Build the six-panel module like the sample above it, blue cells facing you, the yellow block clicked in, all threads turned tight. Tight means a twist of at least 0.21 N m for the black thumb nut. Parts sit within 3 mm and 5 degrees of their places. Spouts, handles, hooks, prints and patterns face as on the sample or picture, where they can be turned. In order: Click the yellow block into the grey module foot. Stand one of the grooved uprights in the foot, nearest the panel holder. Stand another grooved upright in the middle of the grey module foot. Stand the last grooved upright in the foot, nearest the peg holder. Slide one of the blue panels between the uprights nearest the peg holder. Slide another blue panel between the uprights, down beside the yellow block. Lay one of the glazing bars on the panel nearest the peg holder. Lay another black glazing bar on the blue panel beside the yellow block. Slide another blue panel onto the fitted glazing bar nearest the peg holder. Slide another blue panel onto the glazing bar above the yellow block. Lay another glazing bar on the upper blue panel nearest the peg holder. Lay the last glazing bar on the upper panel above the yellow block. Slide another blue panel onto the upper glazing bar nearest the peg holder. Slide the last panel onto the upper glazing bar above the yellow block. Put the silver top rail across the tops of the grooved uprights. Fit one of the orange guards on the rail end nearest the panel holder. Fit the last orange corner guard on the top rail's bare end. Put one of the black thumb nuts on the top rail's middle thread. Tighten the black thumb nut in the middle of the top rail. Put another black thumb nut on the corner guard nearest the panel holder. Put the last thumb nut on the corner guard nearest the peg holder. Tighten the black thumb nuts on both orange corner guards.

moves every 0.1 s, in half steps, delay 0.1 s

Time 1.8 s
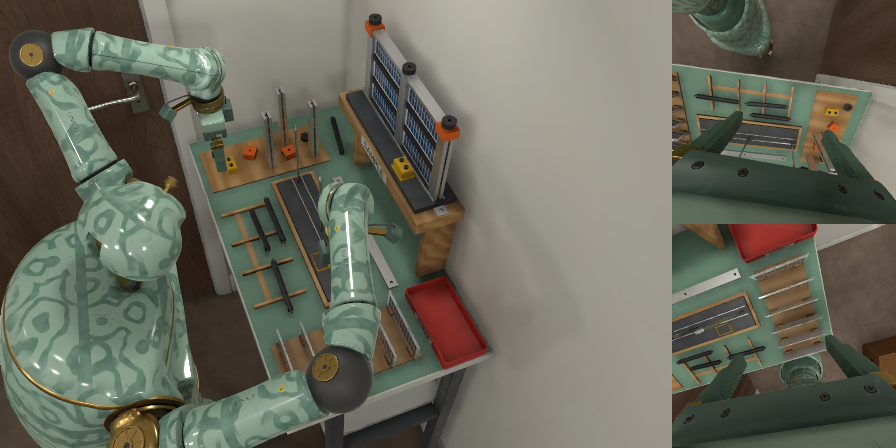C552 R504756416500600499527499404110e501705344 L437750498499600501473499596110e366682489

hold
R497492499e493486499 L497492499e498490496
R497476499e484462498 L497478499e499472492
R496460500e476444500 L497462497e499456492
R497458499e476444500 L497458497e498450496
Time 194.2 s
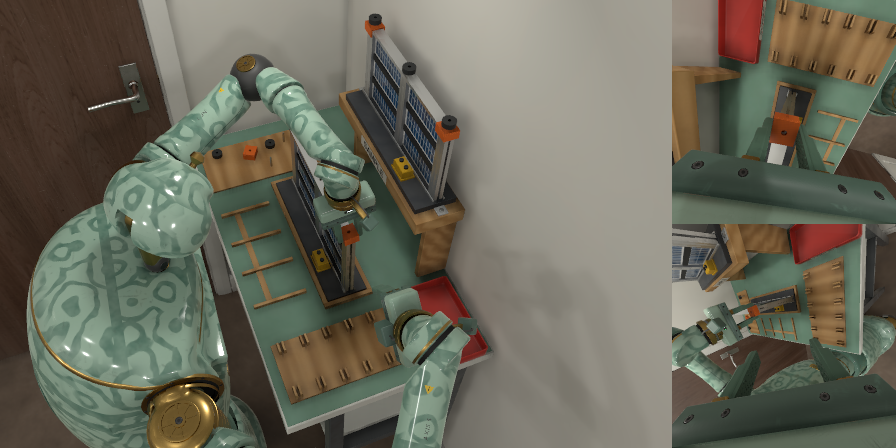C552 R520734388475571565526570434069e510722289 L508764450510599507407512465032e460706504

L500504500496500511500
L498504501493500519500
L498504501494498516500
L498506501
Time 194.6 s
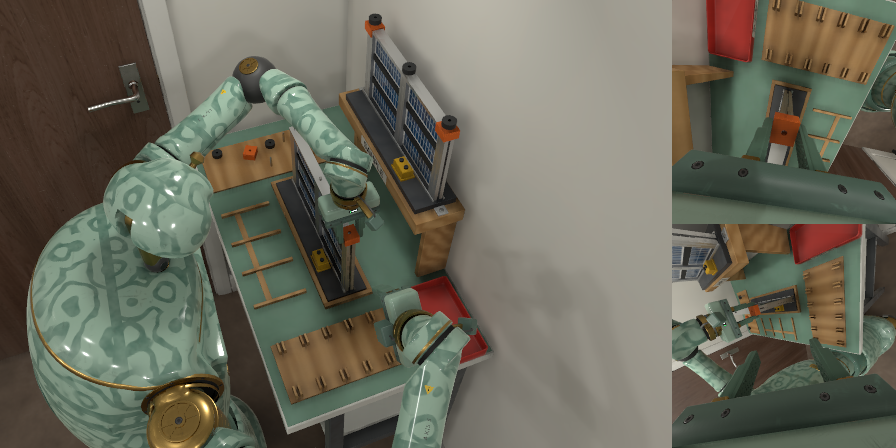C552 R520734388475571565526570434069e510722289 L508765450501600503407502464032e461707503

hold
hold
hold
L498494501501500497500
L498482501503500492500
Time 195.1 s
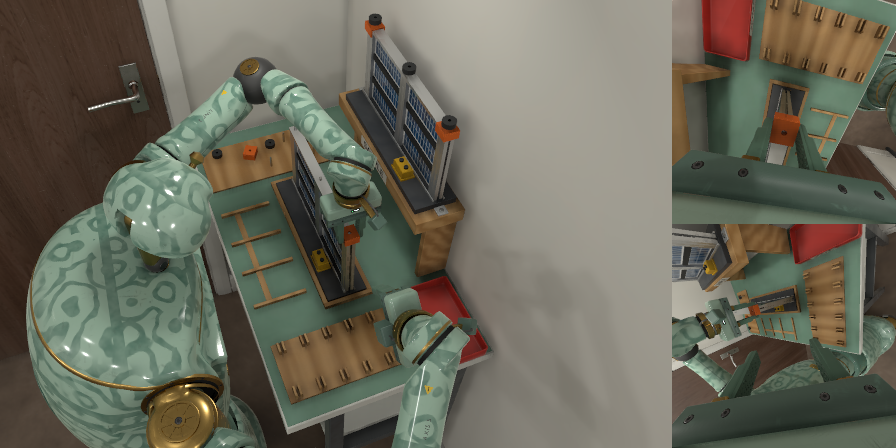C552 R520734388475571565526570434069e510722289 L508765450500600503407502464032e461707503

L497478499504500485500
L497482499506502484500
L499490498504500489500
hold
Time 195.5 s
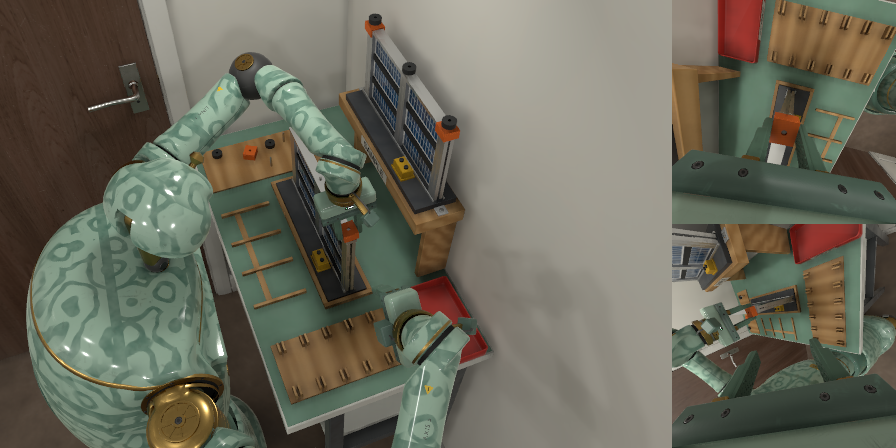C552 R520734388475571565526570434069e510722289 L508761450510599506407512464032e459704504

L500500500
hold
hold
hold
L497506499
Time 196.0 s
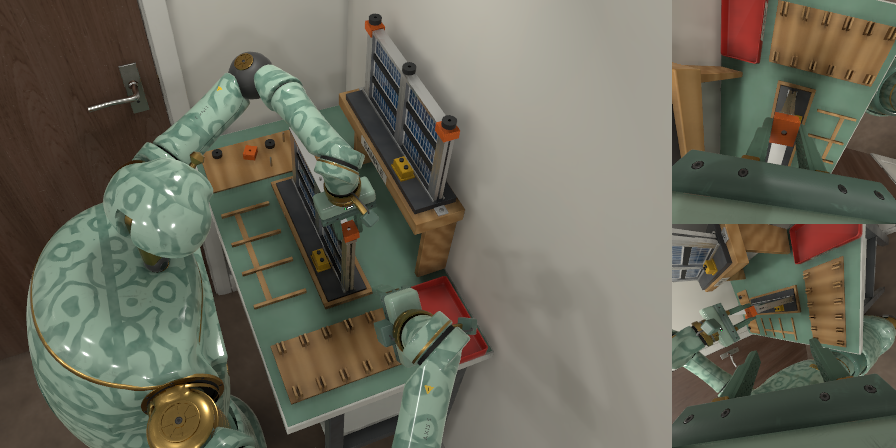C552 R520734388475571565526570434069e510722289 L508761450510599506407512464032e459704504

L497512499
L499512498
L502508499
L502506499
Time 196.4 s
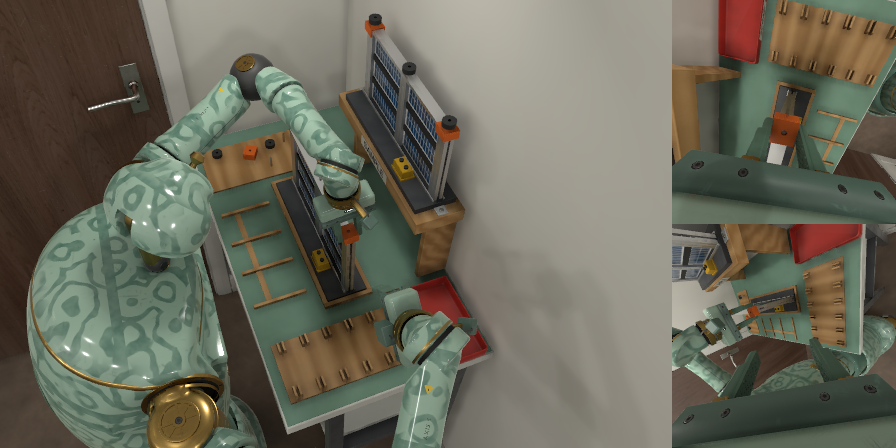C552 R520734388475571565526570434069e510722289 L508764449510599506407512464032e460706504

L500504500501500502500
L498504501498500510500
L499502503493500519500
L501504502494500516500
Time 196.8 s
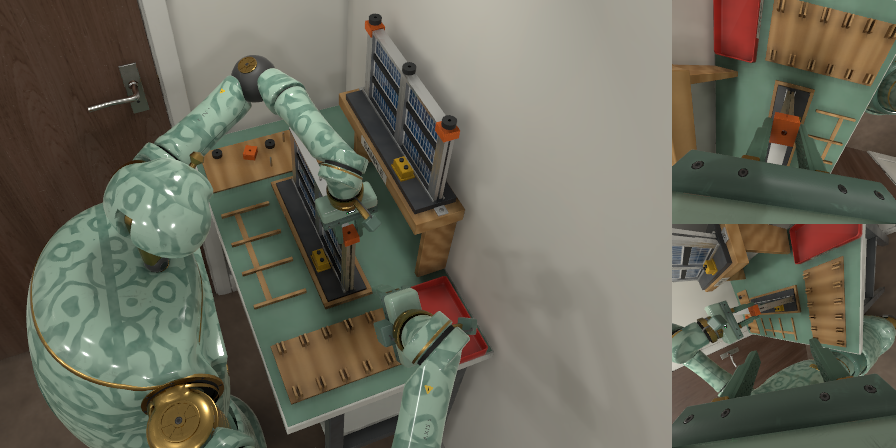C552 R520734388475571565526570434069e510722289 L508765450503600504407504464032e461707503

L498506501497500508500
hold
hold
hold
L498492501502500495500
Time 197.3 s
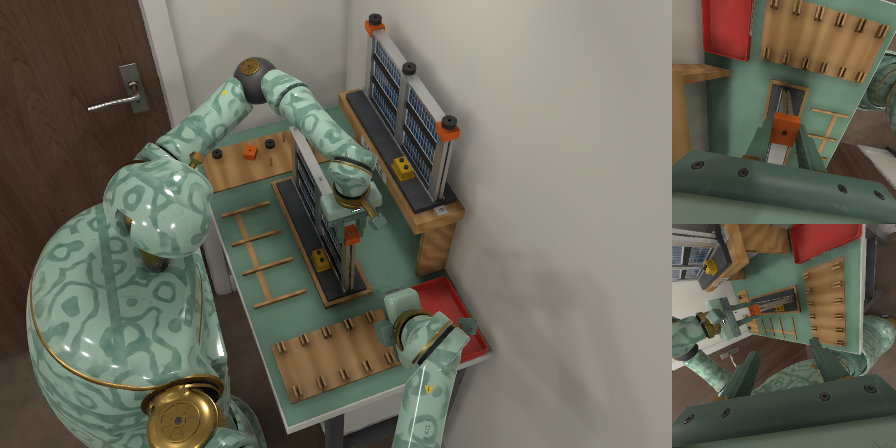C552 R520734388475571565526570434069e510722289 L509765450500600503407501464032e461707503

L497482499504500489500
L497478499505500487500
L497482499504500485500
L499490498504500489500
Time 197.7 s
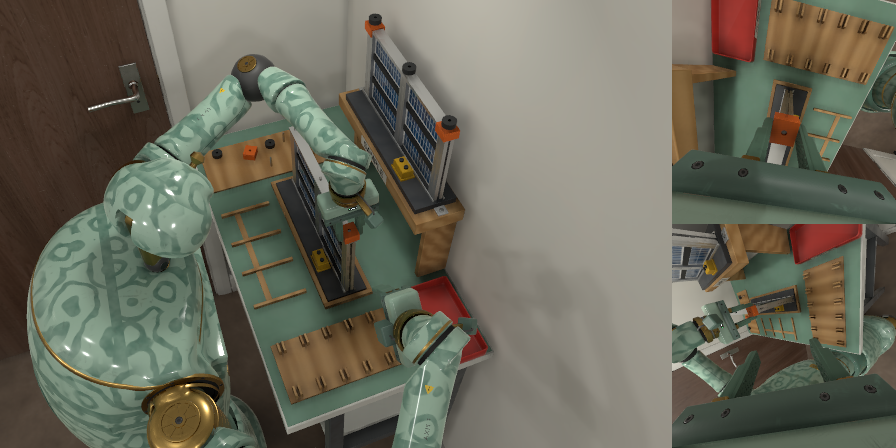C552 R520734388475571565526570434069e510722289 L508762450507600506407509464032e460705504

hold
L500500500
hold
hold
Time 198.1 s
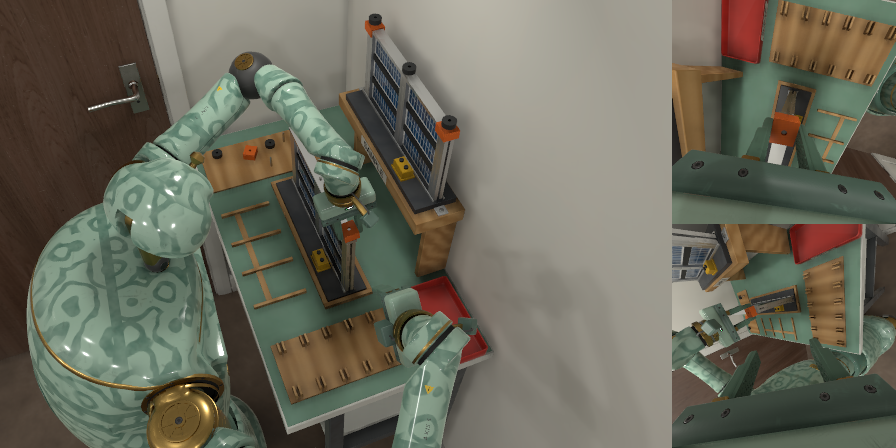C552 R520734388475571565526570434069e510722289 L508761450510599507407512464032e459704504

hold
L497506499
L497514499
L499512498
L502508499
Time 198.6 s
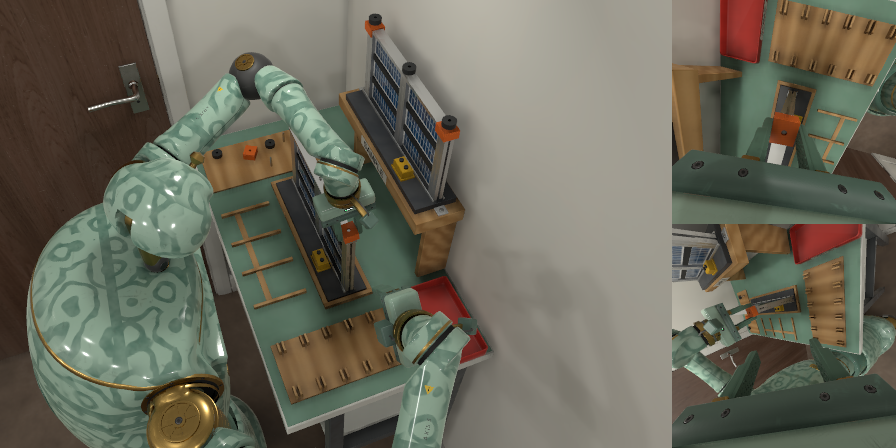C552 R520734388475571565526570434069e510722289 L508763450510599507407512465032e460705504

L502506499
L501504502499500503500
L499504503496500511500
L498504501493500519500
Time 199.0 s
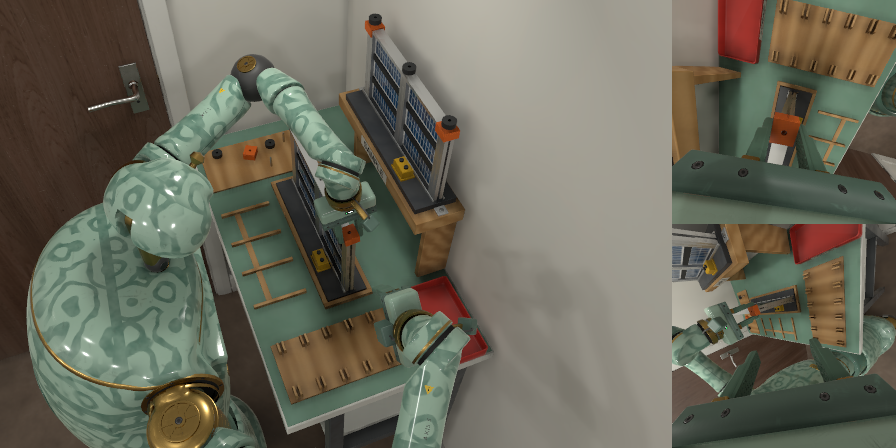C552 R520734388475571565526570434069e510722289 L509764450509599506407510464032e460706504

L498504501494500516500
L498504501
L498504501
hold
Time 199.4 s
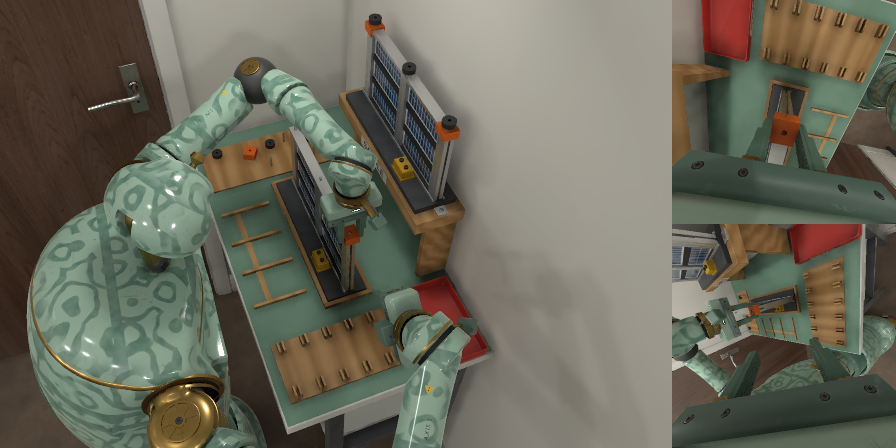C552 R520734388475571565526570434069e510722289 L509765450500600503407501464032e461707503

hold
L498494501503498497500
L498482501503500492500
L497478499504500485500
L497482499506500484500
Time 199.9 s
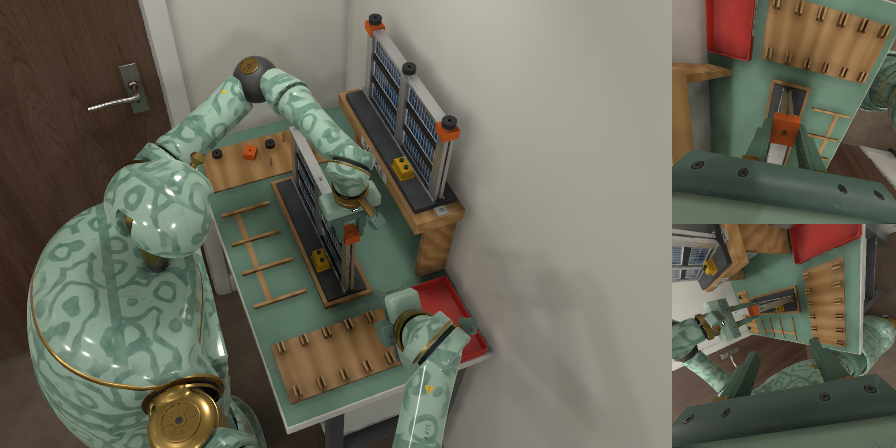C552 R520734388475571565526570434069e510722289 L509763450504600504407505464032e460705503

L497490499504500489500
hold
hold
hold
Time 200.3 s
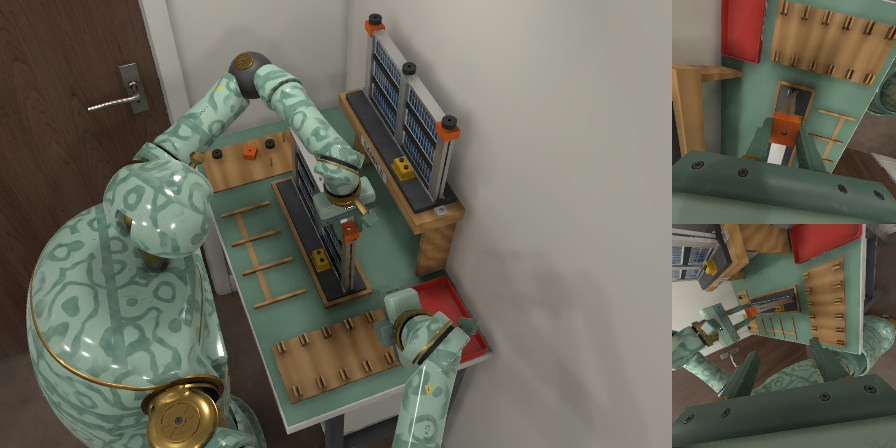C552 R520734388475571565526570434069e510722289 L508761450510599507407512464032e459704504

hold
L499506498
L497514499
L498514501
L500508500
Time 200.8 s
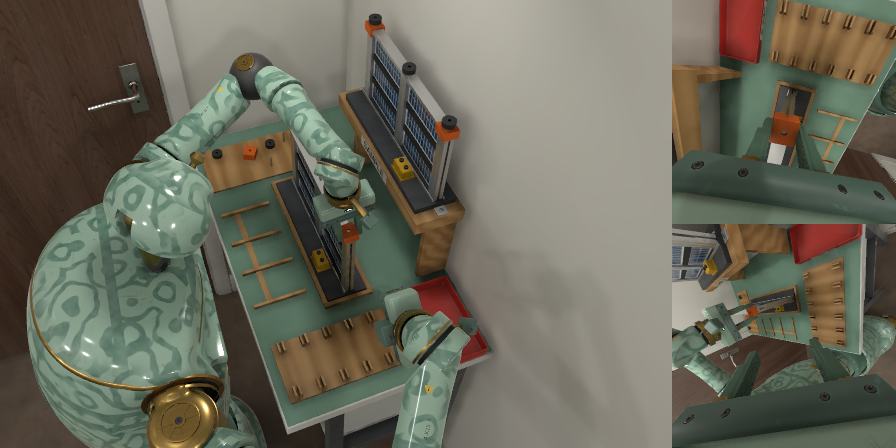C552 R520734388475571565526570434069e510722289 L508763450510599507407512464032e460705504

L502504499
L500504500501500502500
L499504503496500511500
L499504503493500519500
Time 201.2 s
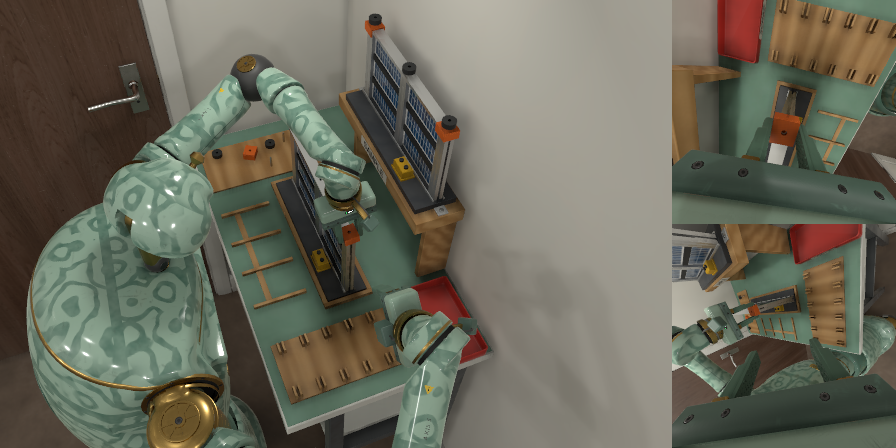C552 R520734388475571565526570434069e510722289 L508764450507600506407509464032e460706504

L498504501494500516500
L500506500497498508500
hold
L498502501500500500500
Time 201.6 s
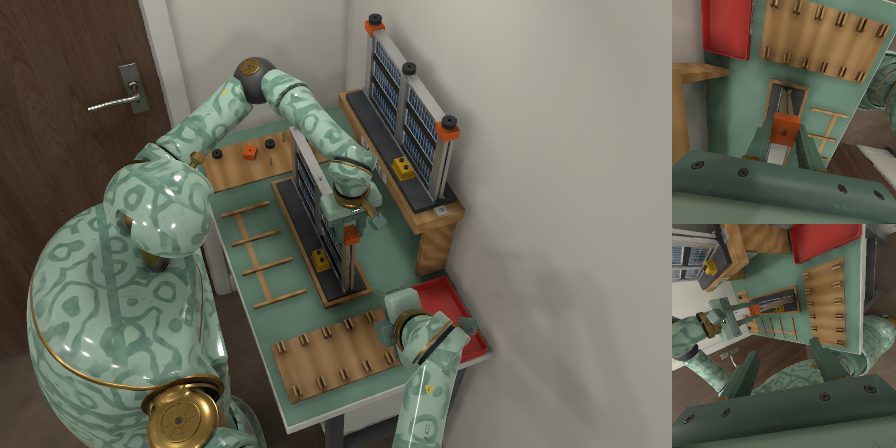C552 R520734388475571565526570434069e510722289 L508765450499600503407501463032e461707503

hold
hold
hold
L499504498
L499508498
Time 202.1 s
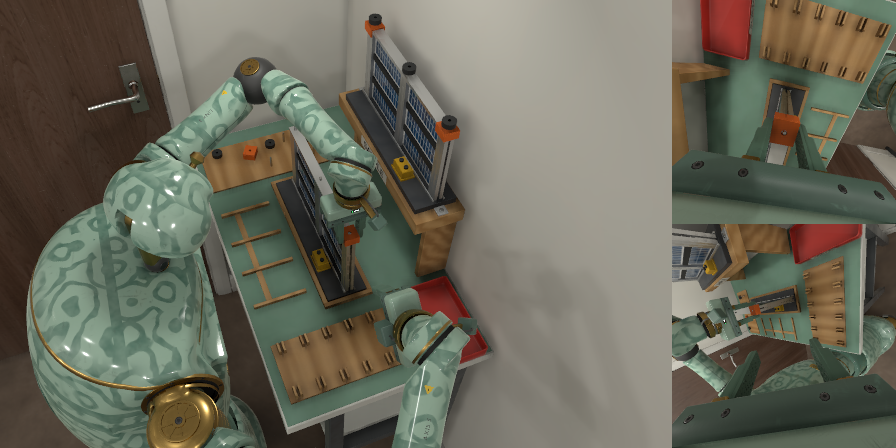C552 R520734388475571565526570434069e510722289 L508766450500600503407501464032e461707503

L499510498
L500510500
hold
hold
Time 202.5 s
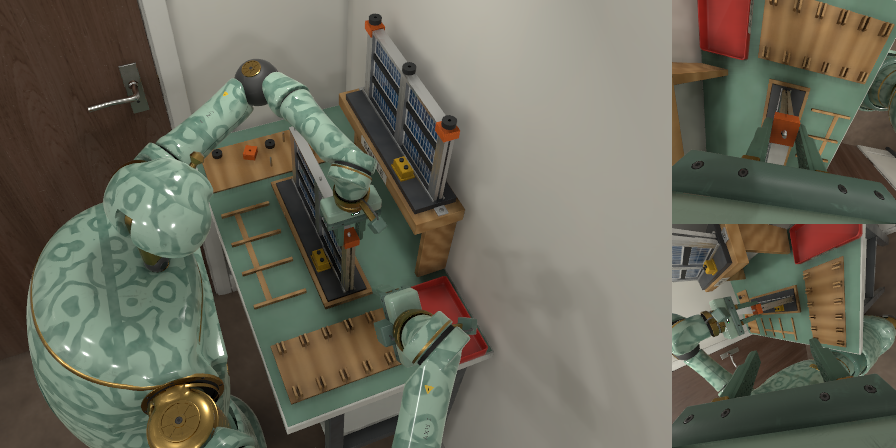C552 R520734388475571565526570434069e510722289 L508768450500600503407501464032e462708503

hold
L500502500500500500526
hold
hold
hold
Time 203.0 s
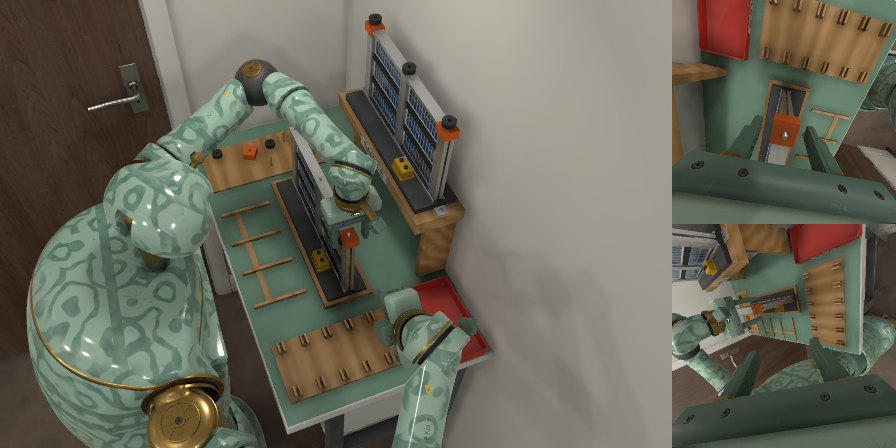C552 R520734388475571565526570434069e510722289 L509768450499600503407500464058e462709503

L497486499
L497462499
L494446505500496500500
L481444515500488500500
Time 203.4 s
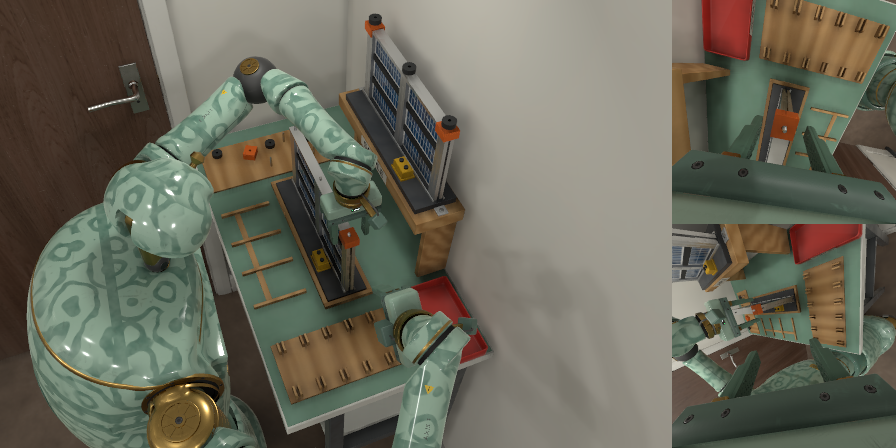C552 R520734388475571565526570434069e510722289 L508762450500600503407501463058e460705503

L466458526500478500500
L453478537500468500500
L445494542500462500500
L442500546500460500500
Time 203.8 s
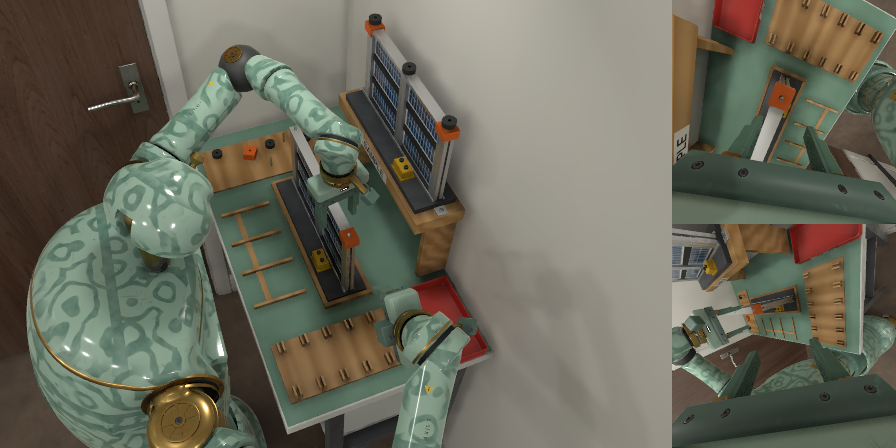C552 R520734388475571565526570434069e510722289 L499756457500600502417501444058e451703510

L444502545500462500500
L449504547500462500500
L452508550500460500500
L457514550501460502500
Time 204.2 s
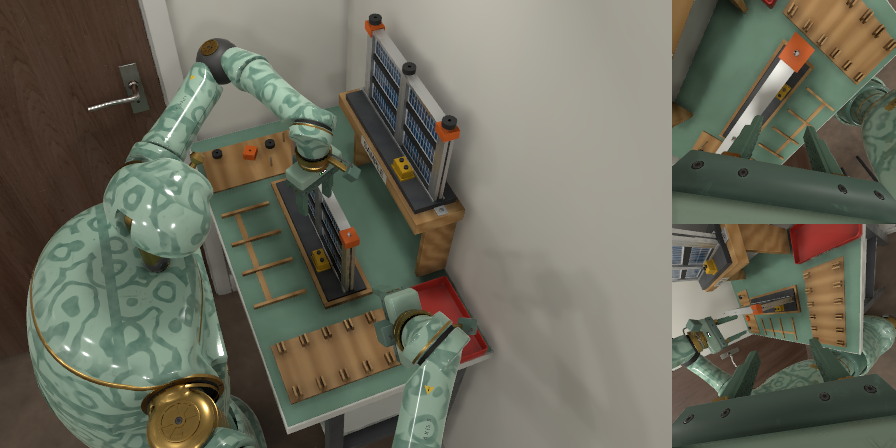C552 R520734388475571565526570434069e510722289 L488757468500600502437501423058e438707518

L461518550501462502500
L467522552502462499500
L470526555502462499500
L471528557500462500500
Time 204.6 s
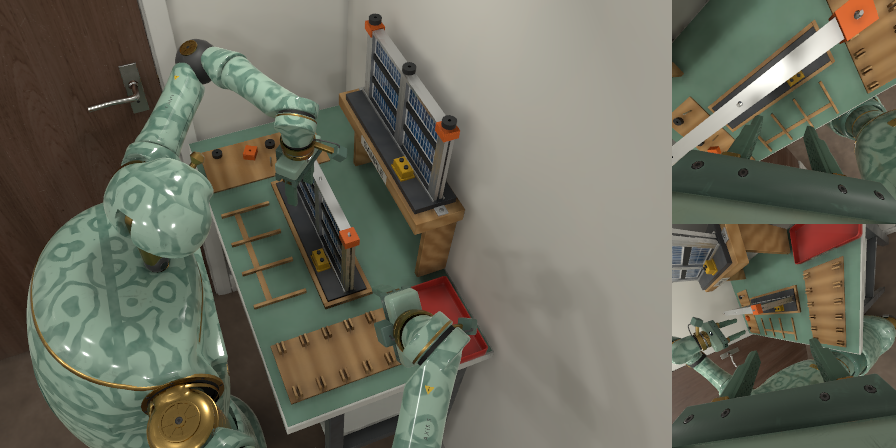C552 R520734388475571565526570434069e510722289 L481762479499600502461502408058e426712524

L471528557500462500500
L473528556500460500500
L472528554500460500500
L470528555502462499500
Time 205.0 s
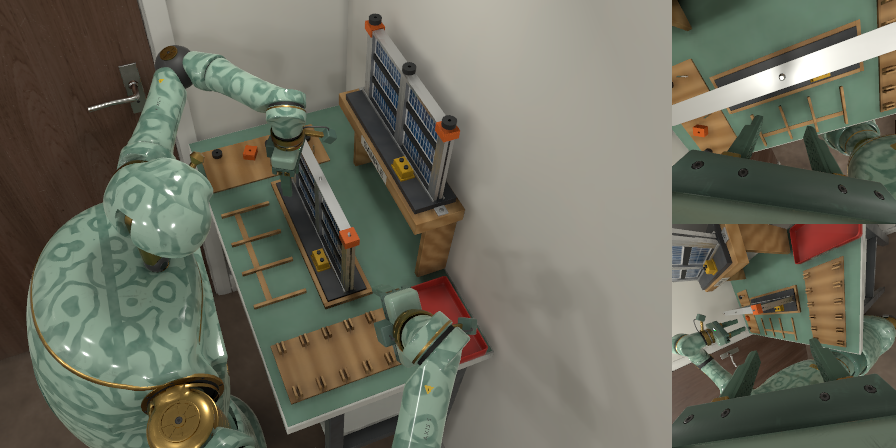C552 R520734388475571565526570434069e510722289 L475768491499600501489501401058e414719527

L471528557502462499500
L473528556500462500500
L473530556500462500500
L473530556502462499500
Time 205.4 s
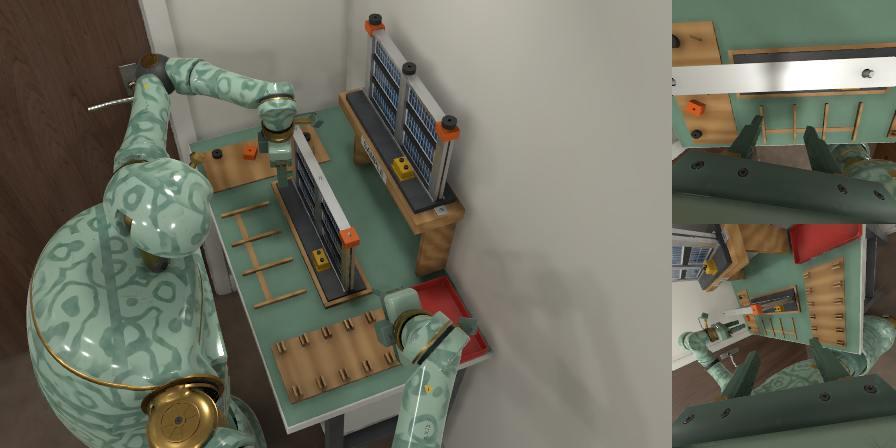C552 R520734388475571565526570434069e510722289 L469774503499600501517501402058e402725527

L473528556502462499500
L473526556500460500500
L471528557500460500500
L473528556502462499500
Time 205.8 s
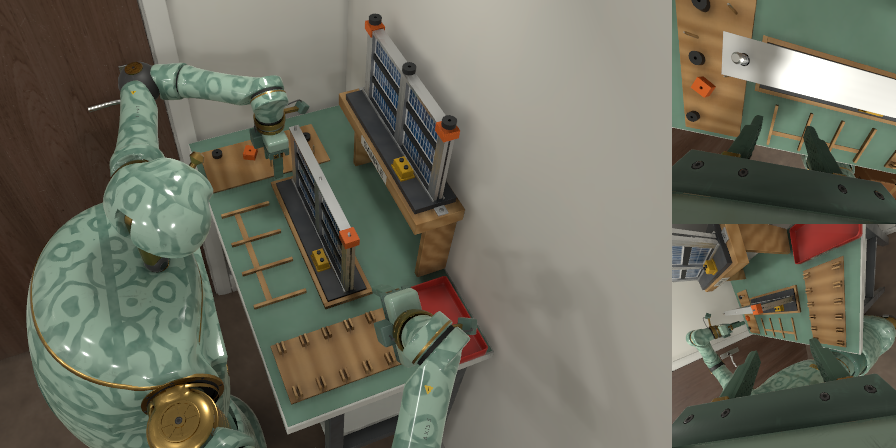C552 R520734388475571565526570434069e510722289 L463781515498600501545501411058e392729526

L472528554502462499500
L473528556500462500500
L471530557500462500500
L473530556500462500500e475514489
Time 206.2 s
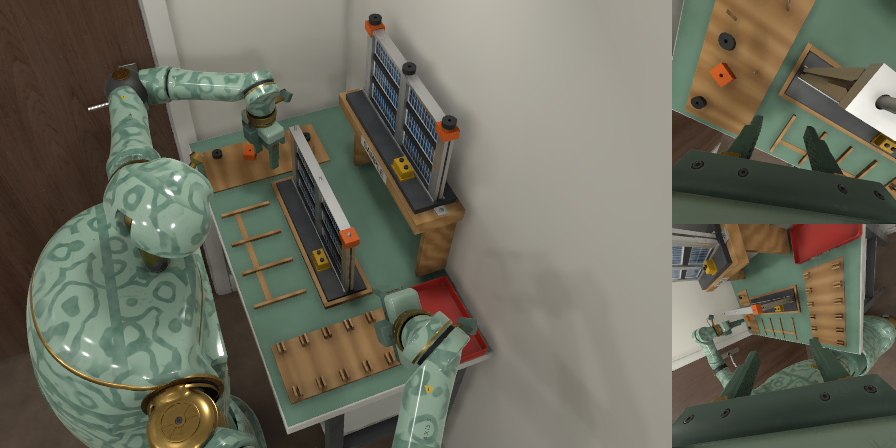C552 R520734388475571565526570434069e510722289 L457787527498600501568502426058e386732524

L473528556502460499500e478514490
L473526556502460499500e482514490
L473528556500460500500
L473528556500462500500
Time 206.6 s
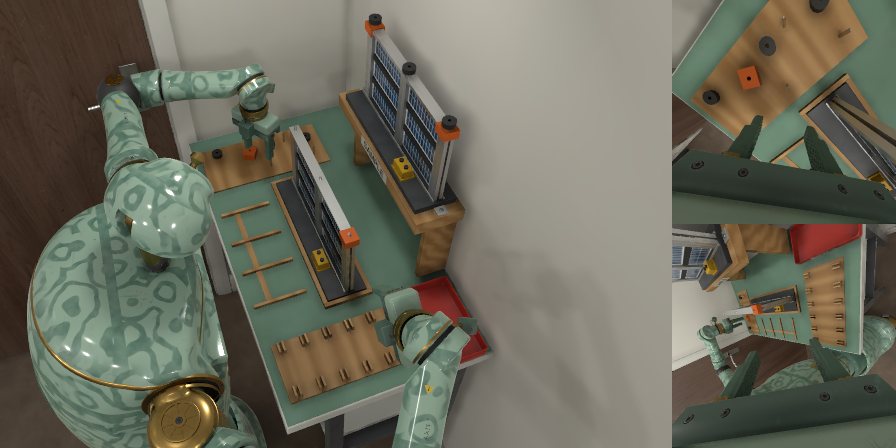C552 R520734388475571565526570434069e510722289 L451793539498600500586502449058e382734523

L473528556500462500500
L472528554502462499500
L473530552502464499500
L477534547502468499500
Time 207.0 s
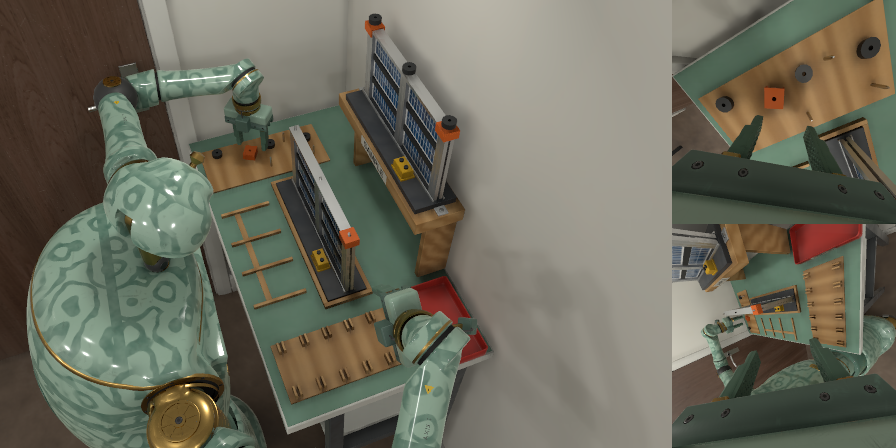C552 R520734388475571565526570434069e510722289 L445800551498600500597502475058e380735522

L484530533501478502500
L491514515501490502500
L497502503
hold
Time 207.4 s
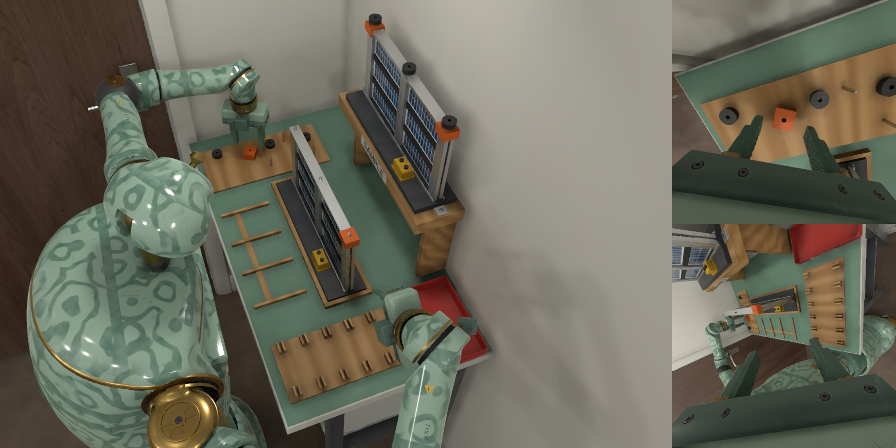C552 R520734388475571565526570434069e510722289 L443804555498600500599502485058e381735522

hold
hold
L499512498
L499528498
L499536498
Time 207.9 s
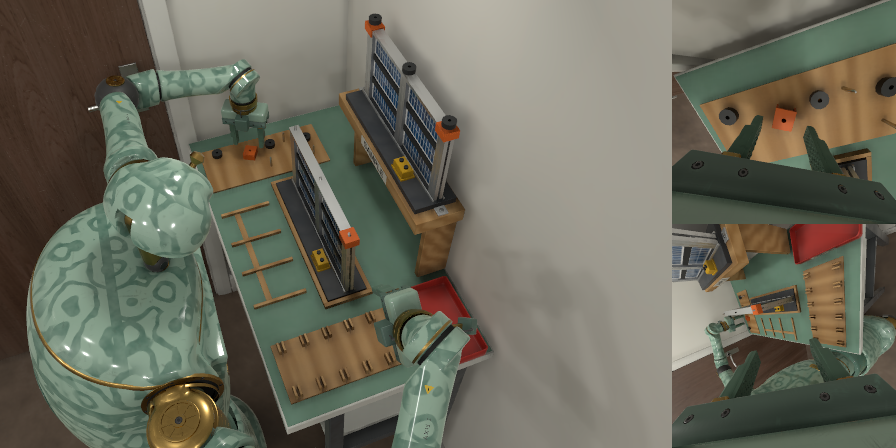C552 R520734388475571565526570434069e510722289 L443806555498600501599503485058e382735523

L499536498
L499528498
L500518500
hold
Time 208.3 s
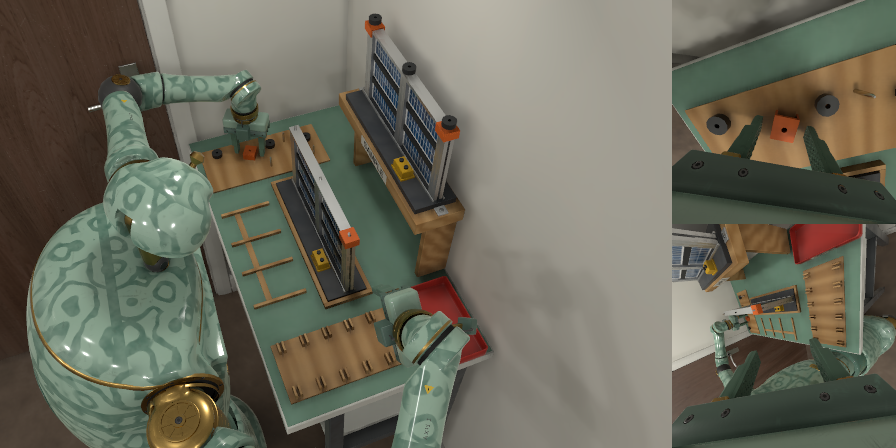C552 R520734388475571565526570434069e510722289 L443812555497600501599503485058e383735523

hold
hold
L497498499499500498469
hold
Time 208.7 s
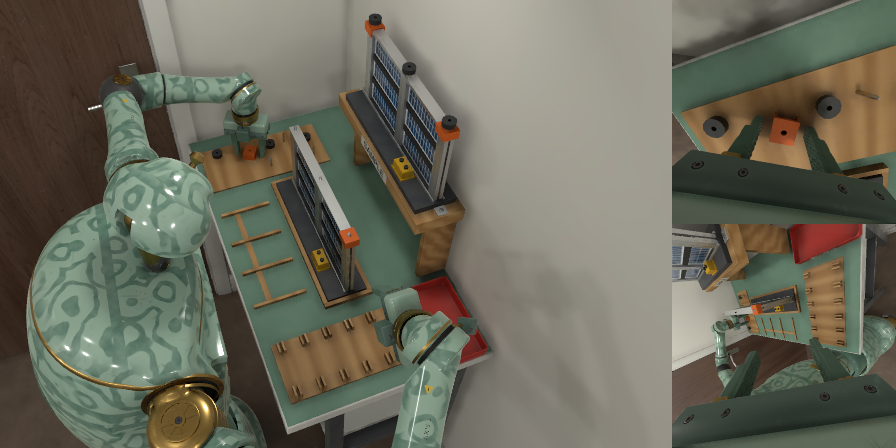C552 R520734388475571565526570434069e510722289 L442813555498600501599502485056e383735523

L500500500
hold
hold
hold
